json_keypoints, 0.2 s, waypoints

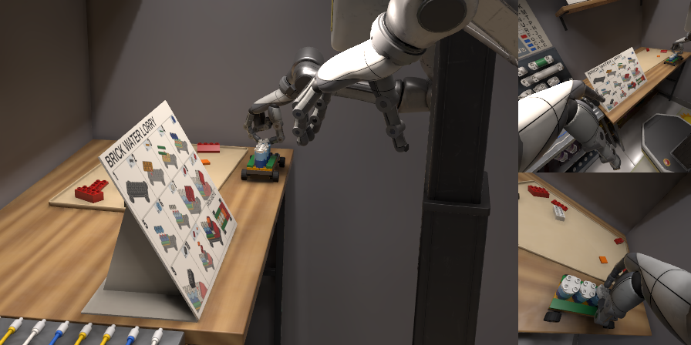R 369 -364 83, -1 -3 -100, 98 -19 0, 13, tips 16 30 121, 18 71 122, 7 48 70, -11 45 62. L 29 500 344, -7 -33 -94, -98 19 0, 104, tips 9 10 133, 25 -112 135, 6 -113 135, -11 -113 131. Base. Camera -87 1430 578, 24 -92 -30, -97 -26 2
{"right": {"points": [369.8, -359.6, 203.4, 352.2, -360.4, 83.5, 384.8, -366.7, 83.4], "thumb": [16.4, 29.9, 120.7], "index": [18.0, 70.8, 122.0], "middle": [7.0, 47.7, 69.8], "ring": [-10.7, 45.4, 62.1]}, "left": {"points": [37.5, 540.5, 457.1, -31.4, 512.4, 344.4, 90.0, 488.5, 344.1], "thumb": [8.8, 9.9, 133.1], "index": [24.9, -112.5, 134.8], "middle": [6.5, -112.6, 135.3], "ring": [-11.4, -113.2, 131.3]}, "base": [0.0, 0.0, 0.000]}

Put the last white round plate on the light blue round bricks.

{"right": {"points": [370.2, -360.2, 195.6, 358.4, -362.3, 75.8, 378.0, -366.1, 75.6], "thumb": [16.3, 33.2, 121.1], "index": [18.2, 66.6, 121.7], "middle": [6.9, 47.7, 71.6], "ring": [-10.8, 44.8, 63.6]}, "left": {"points": [38.3, 539.8, 458.0, -30.6, 511.8, 345.4, 90.8, 487.9, 345.0]}, "base": [0.2, 0.0, 0.000]}
